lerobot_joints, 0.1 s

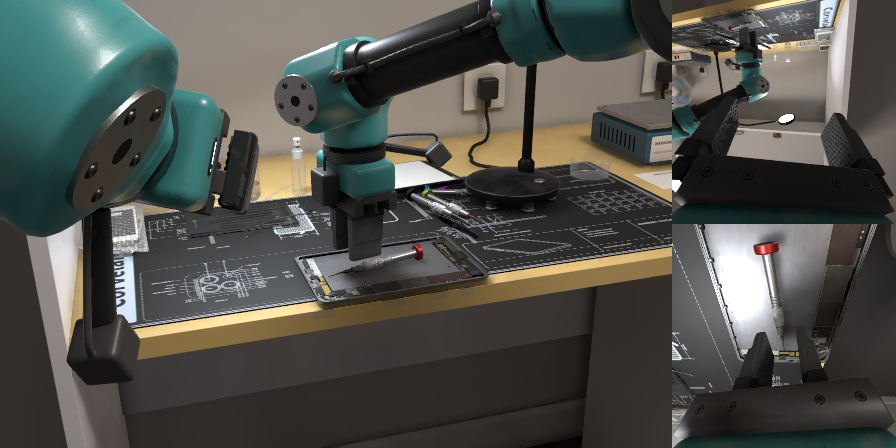R joints -18 83 36 -20 69 122, 824 12 42, 0 0 -100, -100 9 0, 29. L joints 23 17 118 93 35 24, 552 327 263, 78 -46 -42, 58 79 20, 94. Camera 123 465 393, 80 -48 -37, -53 -85 -4
{"right_j1.pos": -18.5, "right_j2.pos": 82.6, "right_j3.pos": 36.2, "right_j4.pos": -20.4, "right_j5.pos": 69.2, "right_j6.pos": 122.1, "right_grip.pos": 30, "left_j1.pos": 23.4, "left_j2.pos": 17.3, "left_j3.pos": 117.9, "left_j4.pos": 93.3, "left_j5.pos": 35.1, "left_j6.pos": 24.2, "left_grip.pos": 100}

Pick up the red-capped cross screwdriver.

{"right_j1.pos": -18.1, "right_j2.pos": 84.7, "right_j3.pos": 33.6, "right_j4.pos": -20.4, "right_j5.pos": 69.5, "right_j6.pos": 124.8, "right_grip.pos": 30, "left_j1.pos": 23.4, "left_j2.pos": 17.4, "left_j3.pos": 117.9, "left_j4.pos": 93.3, "left_j5.pos": 35.1, "left_j6.pos": 24.3, "left_grip.pos": 100}
